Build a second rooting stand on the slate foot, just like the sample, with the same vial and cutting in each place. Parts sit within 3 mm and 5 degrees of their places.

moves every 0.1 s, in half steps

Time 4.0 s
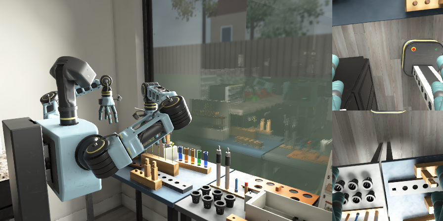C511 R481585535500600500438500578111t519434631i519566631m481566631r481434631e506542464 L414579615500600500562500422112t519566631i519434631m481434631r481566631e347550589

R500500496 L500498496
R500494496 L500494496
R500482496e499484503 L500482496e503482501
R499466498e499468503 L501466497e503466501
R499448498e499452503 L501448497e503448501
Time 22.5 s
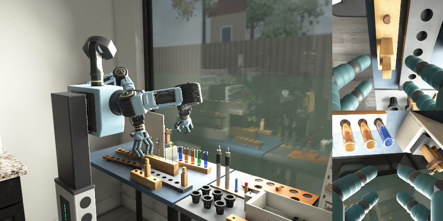C511 R524602643500577564415466541023t519480631i519519631m481519631r481480631e525536535 L467626599518597483570500571040t519528631i519472631m481472631r481528631e427520656

R507468567514450496500
R506468565511450495500
R503476557512452497500
R502490544512460497500
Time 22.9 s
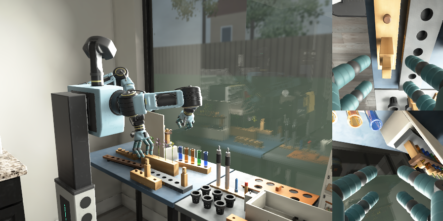C511 R525598653484573566407466515023t519480631i519519631m481519631r481480631e525541542 L467626599518597483570499571040t519528631i519472631m481472631r481528631e427520656

R500502526511470498500
R499504513
R498502504503492498500
hold
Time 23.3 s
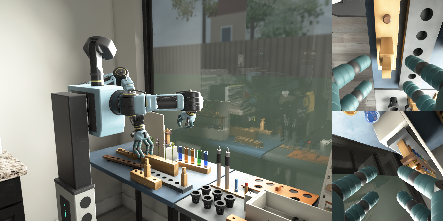C511 R525598656476570567406466501023t519480631i519519631m481519631r481480631e525545545 L467626599518597483570500571040t519528631i519472631m481472631r481528631e427520656

hold
hold
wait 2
R496498500 L496500500
R494498502
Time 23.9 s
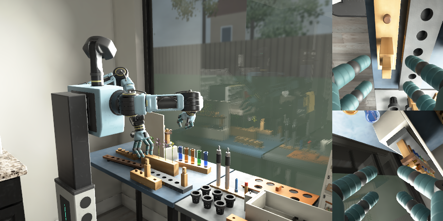C511 R525598656476570567406467501023t519480631i519519631m481519631r481480631e525545545 L467626599518597483570500571040t519528631i519472631m481472631r481528631e427520656

hold
L496498500
hold
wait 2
L496512498
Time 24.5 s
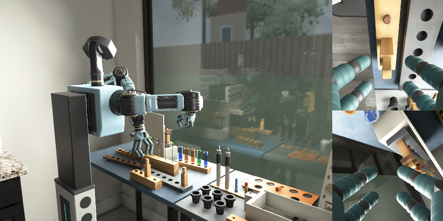C511 R525598657476570567406467501023t519480631i519519631m481519631r481480631e525545545 L466626599518597483570500571040t519528631i519472631m481472631r481528631e427520656

L498530497
L498556497e519554504
L497578499500500500500e520584516
L494584499e516598521
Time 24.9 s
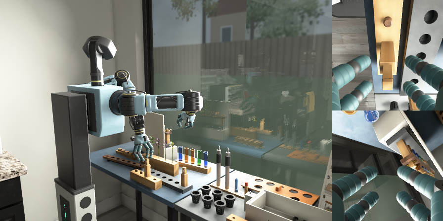C511 R525598657476570567406467501023t519480631i519519631m481519631r481480631e525545545 L467633599517597483570500571040t519528631i519472631m481472631r481528631e430527656

L496576500e508590521
L496550500e502566518
Le499536510
hold
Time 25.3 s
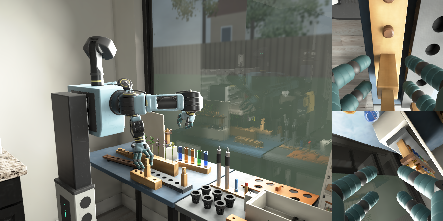C511 R525598657476570567406467501023t519480631i519519631m481519631r481480631e525545545 L466643599517597483571500571040t519528631i519472631m481472631r481528631e431539659

L497502499500500500500t500494500i500506500m500506500r500494500
Lt500498500i500502500m500502500r500498500
Lt500495499i500508499m500508499r500492499
Lt500495500i500505500m500505500r500495500
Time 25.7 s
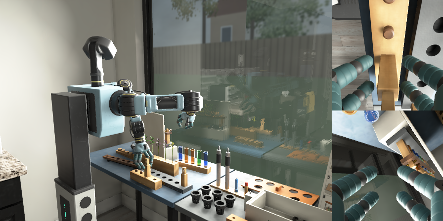C511 R525598657476570567406467501023t519480631i519519631m481519631r481480631e525545545 L466643599517597483571500571033t519525631i519476631m481476631r481524631e431539659

Li500505500
Lt500496500i500504500m500504500r500496500
Lt500499500i500502500m500502500r500498500
Lt500497499i500506498m500507498r500493498
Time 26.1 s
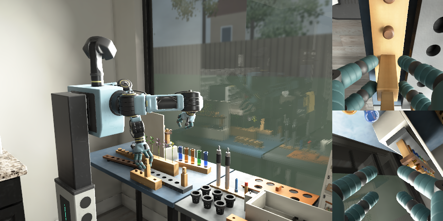C511 R525598657476570567406467501023t519480631i519519631m481519631r481480631e525545545 L466643599517597483570500571022t519519631i519481631m481480631r481520631e431539659

Lt500494497i500510496m500511496r500489496
Lt500493497i500511496m500513495r500487495
Lm500512496r500488496
Lt500498500i500504499
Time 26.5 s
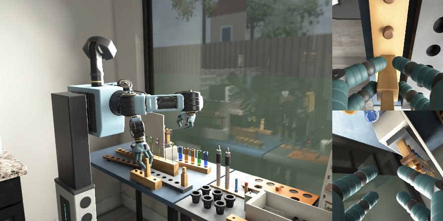C511 R525598657476570567406467501023t519480631i519519631m481519631r481480631e525545545 L466643599517597483571500571004t519512628i519492627m481481630r481519630e431539659

Li500501500
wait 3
L497476499
L497454502
L495448518
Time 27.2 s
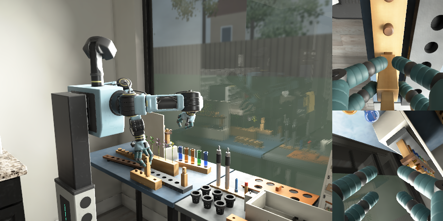C511 R525598657476570567406467501023t519480631i519519631m481519631r481480631e525545545 L466639599517597483570500571004t519512628i519492627m481481630r481519630e430537659

L492458540
L487472572
L485482600e443472560
L482490618m500511496e431476567
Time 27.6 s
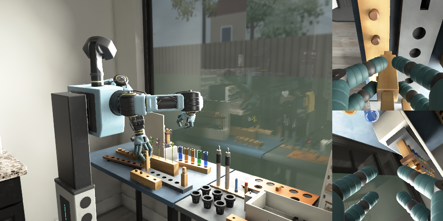C511 R525598657476570567406467501023t519480631i519519631m481519631r481480631e525545545 L465635610517597483571500571004t519512628i519492627m481481630r481519630e424532666

L482494625
L482506621e421510569
L481520609e421540569
L485540581e437562557
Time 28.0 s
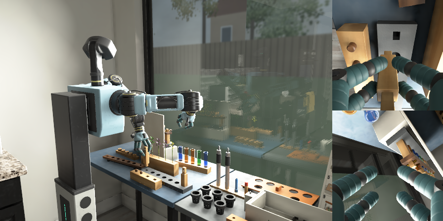C511 R525598657476570567406467501023t519480631i519519631m481519631r481480631e525545545 L463636629517597482571500571004t519512628i519492627m481481630r481519630e411532677

L488552552e460568537
L493544526e480552520
hold
hold
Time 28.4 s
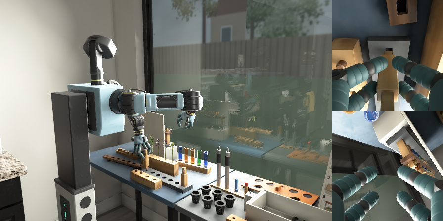C511 R525598657476570567406467501023t519480631i519519631m481519631r481480631e525544545 L462642634517597482571501571004t519512628i519492627m481481630r481519630e406541682

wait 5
L499498498
hold
hold
L499502498497498499500
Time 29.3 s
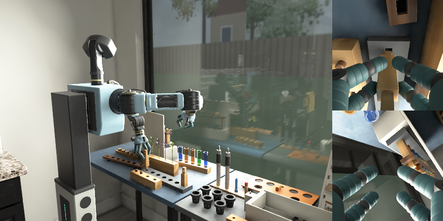C511 R525598657476570567406467501023t519480631i519519631m481519631r481480631e525544546 L462642634517597483571500571004t519512628i519492627m481481630r481519630e406541682

L500506500e492520505
L500514500497500499500e492530505
Re501504502 L500522500e492536505
L497532499
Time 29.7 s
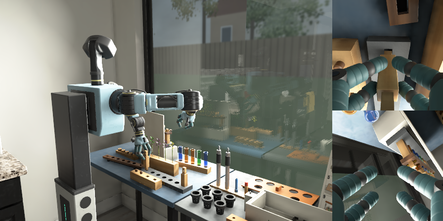C511 R525598657476570567406467501023t519480631i519519631m481519631r481480631e525545545 L462644634517597482570501571004t519512628i519492627m481481630r481519630e405545683

L497534499
L497528499
hold
hold
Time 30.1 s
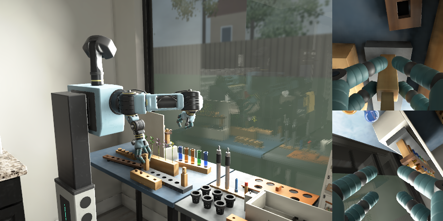C511 R525598657476570567406467501023t519480631i519519631m481519631r481480631e525545545 L462649634517597481570501571004t519512628i519492627m481481630r481519630e406549682

hold
Li500499500
Lt500503501i500496502m500507498r500493498
Lt500508502i500489503m500500499r500500499
Lt500511503i500485504m500495501r500505501
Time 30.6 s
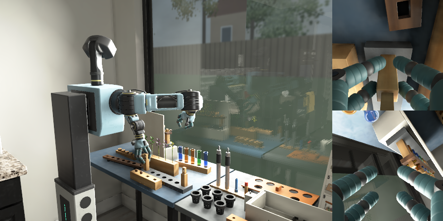C511 R525598657476570567406467501023t519480631i519519631m481519631r481480631e525545546 L462649634517597481570501571007t519514629i519490628m481481630r481519630e406549682

Lt500509502m500495501r500505501
Lm500495501r500505501
Lm500498500r500502500
hold
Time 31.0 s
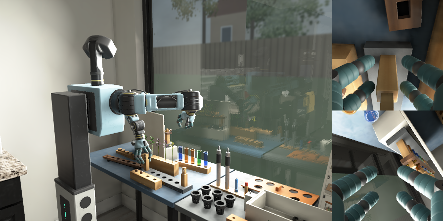C511 R525598657476570567406467501023t519480631i519519631m481519631r481480631e525545546 L462649634517597481570501571031t519524631i519477631m481476631r481524631e406549682

L497496499
L497478499
L497456499t500505500i500494500m500494500r500506500
L499438498t500511500i500488500m500488500r500512500
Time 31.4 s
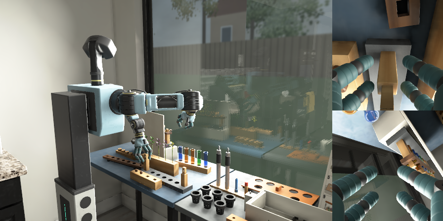C511 R525598657476570567406467501023t519480631i519519631m481519631r481480631e525545545 L462645634517597482570501571037t519527631i519474631m481473631r481527631e405547683

L496434500
L485448510502498503500m500493500r500507500
L470468524503496505500
L448492545507494507500
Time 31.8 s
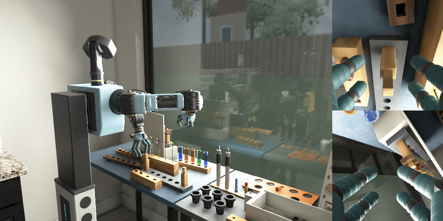C511 R525598657476570567406467501023t519480631i519519631m481519631r481480631e525545545 L460638636516597483569501572053t519535631i519465631m481465631r481535631e401542684

L427510565508492509500e426512528
L412522577509492511500e404528532
L403530583509490511500e388542528
L401532586510490512500e385542521
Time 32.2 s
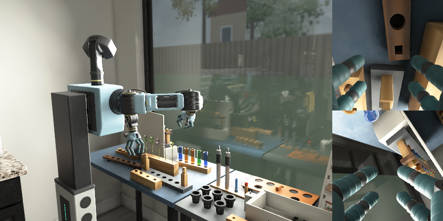C511 R525598657476570567406467501023t519480631i519519631m481519631r481480631e525545545 L447641648512599488566501575054t519535631i519465631m481465631r481535631e388545689

L401532586510490512500e384540512
L401532586510490512500e391532503
L401532586512490511500e395528495
L401532586512490511500e402518491
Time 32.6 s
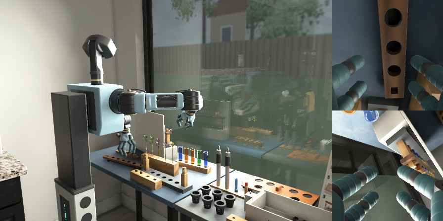C511 R525598657476570567406467501023t519480631i519519631m481519631r481480631e525544546 L431646662507600494562501579054t519535631i519465631m481465631r481535631e369550690

L404532584512492511500e413516486
L419534570510492512500e432520486
L439532553509494511500e458518489
L462524529
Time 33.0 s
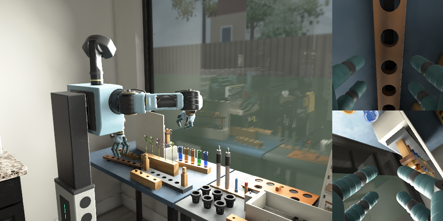C511 R525598657476570567406467501023t519480631i519519631m481519631r481480631e525544546 L419651673501600499558500581054t519535631i519465631m481465631r481535631e357553688

hold
hold
L497502499
hold
hold
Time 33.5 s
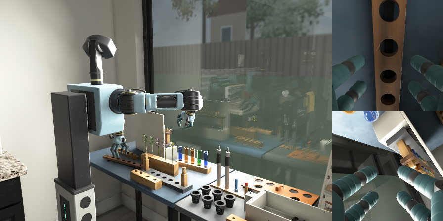C511 R525598657476570567406467501023t519480631i519519631m481519631r481480631e525544546 L417652675500600500558500581054t519535631i519465631m481465631r481535631e356554688

L500512500
L500524500
L500538500
L502542499
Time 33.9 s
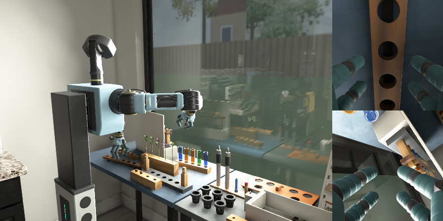C511 R525598657476570567406467501023t519480631i519519631m481519631r481480631e525544546 L417657675500600500558500581054t519535631i519465631m481465631r481535631e357555688

L499542498
L499536498
L498526497
hold
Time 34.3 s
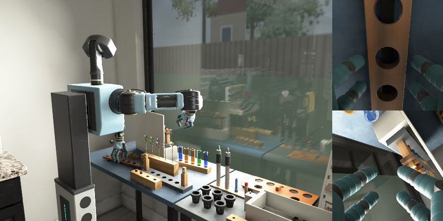C511 R525598657476570567406467501023t519480631i519519631m481519631r481480631e525544546 L417662675500600500558500582054t519535631i519465631m481465631r481535631e360558688

hold
Lt500495500i500505500m500505500r500495500
hold
Lt500495500i500505500m500505500r500495500
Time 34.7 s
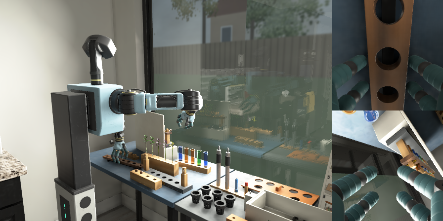C511 R525598657476570567406467501023t519480631i519519631m481519631r481480631e525544546 L417663675500600500558500582046t519531631i519468631m481468631r481532631e360558688

Lt500495500i500505500m500505500r500495500
Lt500496500i500505500m500505500r500495500
Lt500497499i500505499m500505499r500495499
Lt500491497i500514496m500514496r500486496
Lt500485495i500523492m500522493r500478493
hold
Li500521493m500520494r500480494
Lt500488497i500520494r500481495
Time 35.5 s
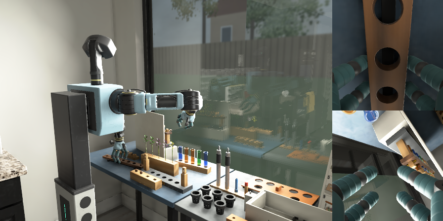C511 R525598657476570567406467501023t519480631i519519631m481519631r481480631e525544546 L417663675500600500558500582038t519527630i519472631m481472631r481527630e360558688

Lm500519495r500482495
Li500519494
Lm500518495
hold
L499492498
L499480498
L500456500
L500422500500502500500e474464500
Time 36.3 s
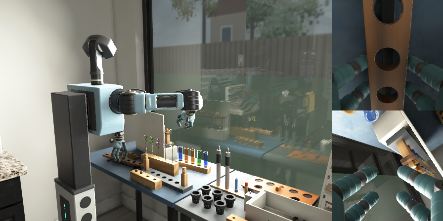C511 R525598657476570567406467501023t519480631i519519631m481519631r481480631e525544546 L417659675500600500558500581038t519527630i519472631m481472631r481527630e359557688

L499392498
L501372497500504500500
L505364490500506500500
L515362479500506500500
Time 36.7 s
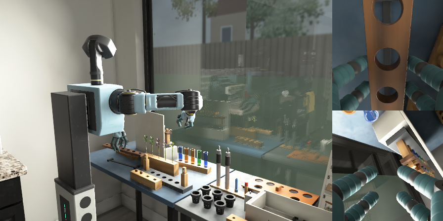C511 R525598657476570567406467501023t519480631i519519631m481519631r481480631e525544546 L418639674501600500560499580038t519527630i519472631m481472631r481527630e351550687

L532374461500506500500
L552394441498506501500e548468517
L572426419498508501500
L584458404
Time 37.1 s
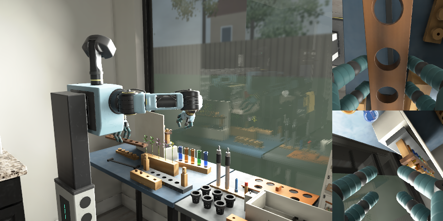C511 R525598657476570567406467501023t519480631i519519631m481519631r481480631e525544546 L426623665500600500563500578038t519527630i519472631m481472631r481527630e355545688

L592484394498506501500
L592500392500506500500
L593508389e661508493
L595512388499506498500
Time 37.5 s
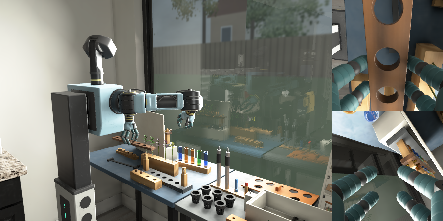C511 R525598657476570567406467501023t519480631i519519631m481519631r481480631e525544546 L441623649499600501565500576038t519527630i519472631m481472631r481527630e378545690

L595512388
L595512388499504498500
L595512388499504498500
L595514388499506498500
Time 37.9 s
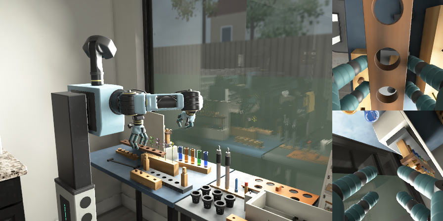C511 R525598657476570567406467501023t519480631i519519631m481519631r481480631e525545546 L457625632499600501567500575038t519527630i519472631m481472631r481527630e402548684

L596514390
L594514391498506497500
L594512391
L594512391498504497500
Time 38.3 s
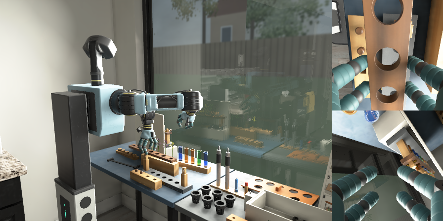C511 R525598657476570567406467501023t519480631i519519631m481519631r481480631e525545545 L472628615499600500569501573038t519527630i519472631m481472631r481527630e421553671

L584516402498504497500
L566520421
L544520446500504496500t500489498i500519495r500483495
hold
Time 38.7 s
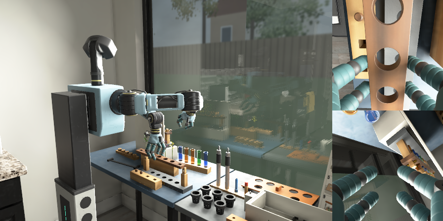C511 R525598656476570567406467501023t519480631i519519631m481519631r481480631e525545546 L482631603499600500570501571038t519527630i519472631m481472631r481527630e431557657

hold
R496498500 L501502497
hold
hold
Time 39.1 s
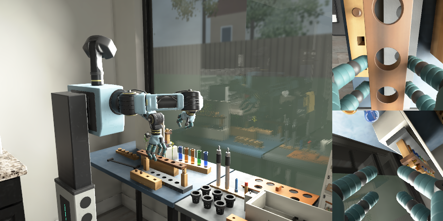C511 R525598657476570567406467501023t519480631i519519631m481519631r481480631e525545546 L483632602500600500571500571038t519527631i519472631m481472631r481527630e432557655

Li500518495m500517495
hold
hold
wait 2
L517498523
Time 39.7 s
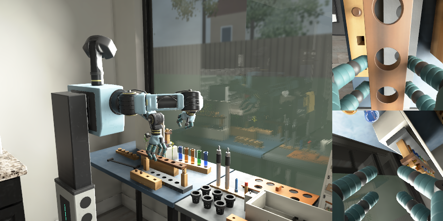C511 R525598657476570567406467501023t519480631i519519631m481519631r481480631e525545546 L484632602500600500571500571038t519527631i519472631m481472631r481527630e432558655

L532500543497500499500
L532502543
L520508528
L506518510
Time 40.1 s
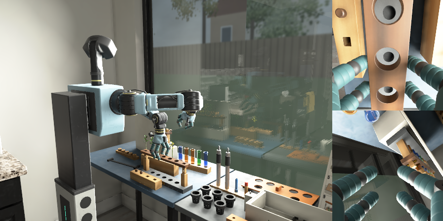C511 R525598657476570567406467501023t519480631i519519631m481519631r481480631e525545546 L488633608500600499571501571038t519527631i519472631m481472631r481527630e431558656

L499526503
L497524499
hold
hold
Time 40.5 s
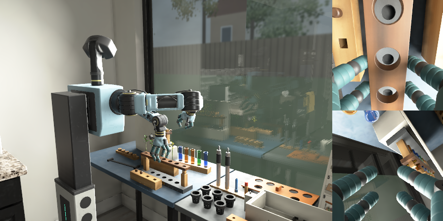C511 R525598657476570567406467501023t519480631i519519631m481519631r481480631e525545545 L488636608500600499571501571038t519527631i519472631m481472631r481527630e431560655

hold
hold
L497512499
L497528499
L497538499
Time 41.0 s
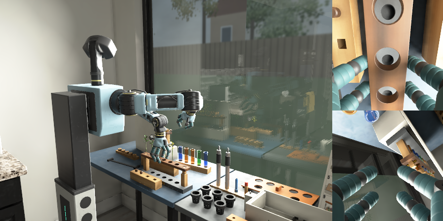C511 R525598657476570567406467501023t519480631i519519631m481519631r481480631e525545545 L489637608500600499571501571038t519527631i519472631m481472631r481527630e431561655

L496536500
L496524500
hold
hold
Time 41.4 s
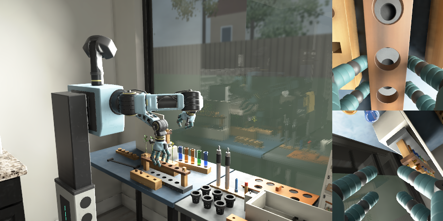C511 R525598657476570567406467501023t519480631i519519631m481519631r481480631e525545546 L489643608500600499571501571038t519527631i519472631m481472631r481527630e431563654

hold
Lt500492498i500513497m500513497r500488497
Lt500497499i500505499m500504499r500496499
Lt500501500i500499500m500499500r500501500
Lt500503500i500497500m500497500r500503500
Lt500504500i500495500m500496500r500504500
hold
